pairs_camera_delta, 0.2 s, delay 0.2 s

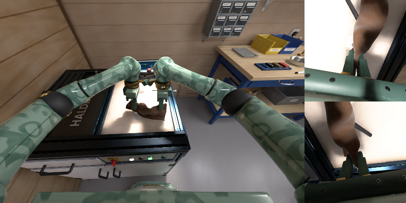R 45 29 548, -1 81 59, 3 -59 81, 12. L -94 25 553, -1 81 59, -3 59 -81, 9. Base. Head 0 49. Camera 1388, 0 -66 -75

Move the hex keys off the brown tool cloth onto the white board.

R: position x=+0 y=+2 z=+11 rotation rx=+5.9 ry=+0.0 rz=+0.0 grip=-3 | L: position x=+0 y=+1 z=+11 rotation rx=+6.0 ry=+0.0 rz=+0.1 grip=-2 | base forward=+0 left=+0 turn_left=+0.0 | head pan=+0.1 tilt=+0.0
